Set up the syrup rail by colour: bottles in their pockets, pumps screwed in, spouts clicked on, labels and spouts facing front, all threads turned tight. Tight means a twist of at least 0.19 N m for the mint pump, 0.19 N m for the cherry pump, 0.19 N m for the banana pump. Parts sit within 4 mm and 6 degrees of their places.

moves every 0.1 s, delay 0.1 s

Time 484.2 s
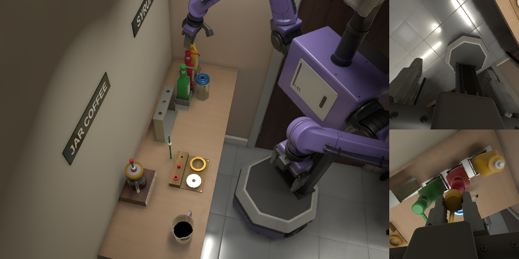C554 R500744548481598508545501589027e570635520 L576717368500600500453500588094e656659344

R512517555501466500500e491511530
R510517546501468500500e490512527
R507517531501475500500e490511520
R505516519501483500500e490510513
R502510507501491500500e493505506
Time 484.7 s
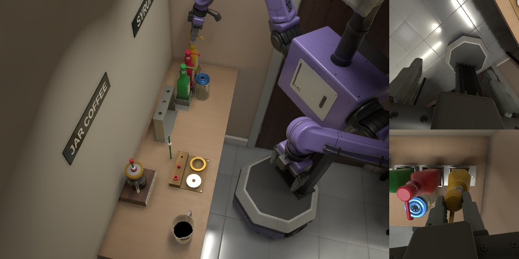C554 R504752569479598498499502600027e567640535 L576717368500600500453500588094e656659344

R501504502e497502502
hold
hold
hold
R500503500
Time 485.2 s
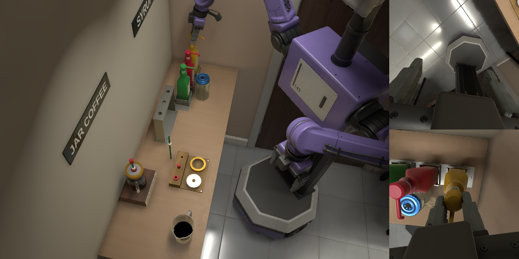C554 R505753570480598498494501600027e565642536 L576717368500600500453500588094e656659344

R500507500500501501500e494502497
R500511500e491504497
R500512500e490505497
R500511500
R500509500
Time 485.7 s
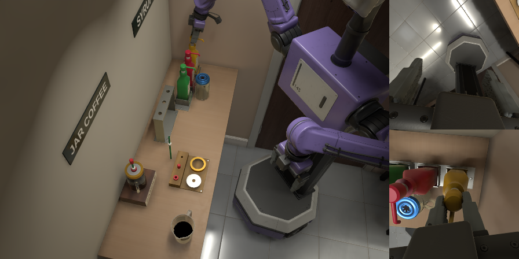C554 R505757570479598498495501600027e563643536 L576717368500600500453500588094e656659344

R500506500
R500503500
hold
hold
hold
R500505500e493502497
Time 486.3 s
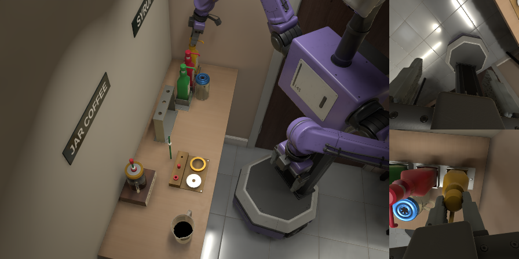C554 R505759570479598498495501600027e562644536 L576717368500600500453500588094e656660344

R500510500
R500513500
R500516500e490507500
Re490507499
hold
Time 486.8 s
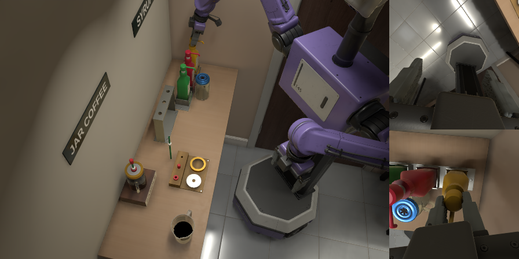C554 R505759570477597499495500600027e560645535 L577717367500600500453500588094e656659344

hold
hold
hold
R501508501
R501502501e495500491
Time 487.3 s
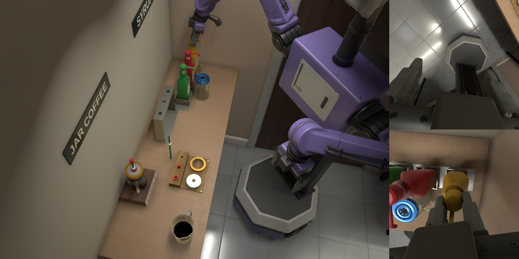C554 R504759570477597499495500600027e559645534 L577718367500600500453500588094e657659344

R500499501500498498500e494499488
R500496501500497498500e495499490
R500496500500497499500e498499495
hold
hold
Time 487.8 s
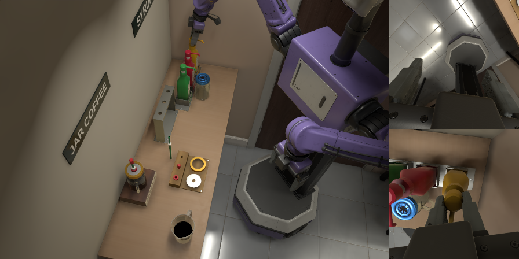C554 R504759571479598498492501600027e558644531 L576717368500600500453500588094e657659344

hold
hold
R501500499
R501501499
R501501499
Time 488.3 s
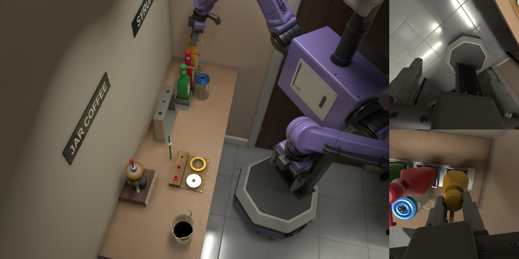C554 R504759571479598498491501600027e558644531 L576717368500600500453500588094e657659344

R501500500500500500524
hold
hold
hold
R500500500
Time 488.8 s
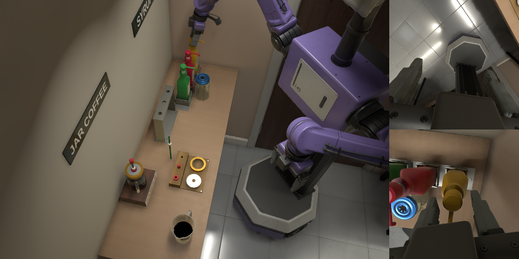C554 R505759571479598498491500600051e558645531 L576717368500600500453500588094e657659344

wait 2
R501491499e500497491
R502481498e501494481
R505467494e505489467
R510458489e509486458
R516455482e512486449
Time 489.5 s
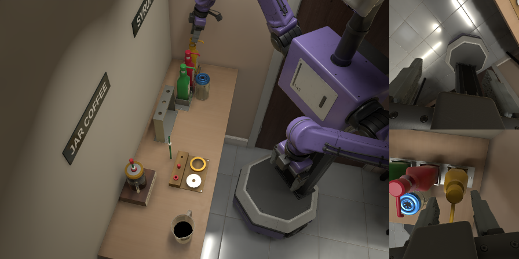C554 R506751570479598498492501600051e558642525 L576717368500600500453500588094e657659344

R522459476e516488446
R529468468e519492442
R533476464e526493447
R531485467e527495458
R525492474
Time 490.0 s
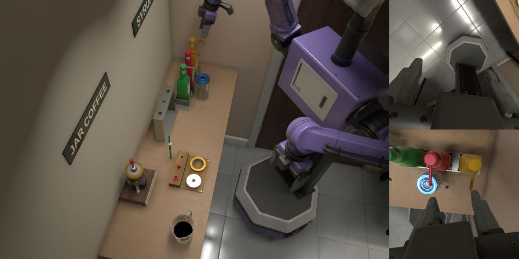C554 R517735557478598498492500600051e567637501 L576717368500600500453500588094e656659344

R515497485
hold
hold
hold
hold
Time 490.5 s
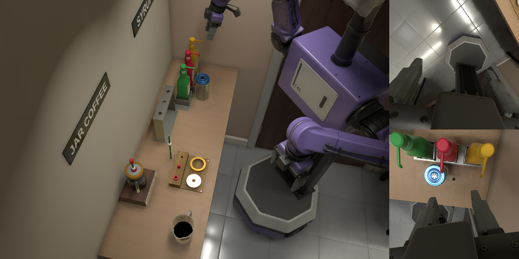C554 R522734552479598498492500600051e573636494 L576717368500600500453500588094e657659344

hold
hold
hold
hold
hold
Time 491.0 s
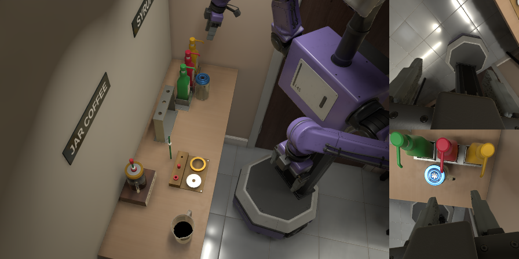C554 R522734552479598498491501600051e573636494 L576717368500600500453500588094e657659344

hold
hold
hold
hold
hold
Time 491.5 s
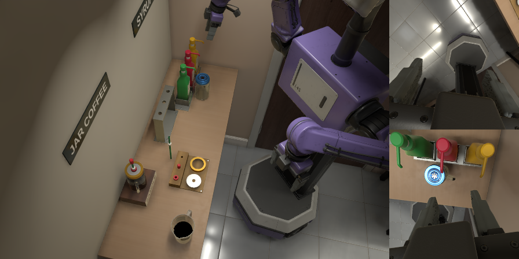C554 R522734552479598498491501600051e573636494 L576717368500600500453500588094e657659344

hold
hold
hold
hold
hold
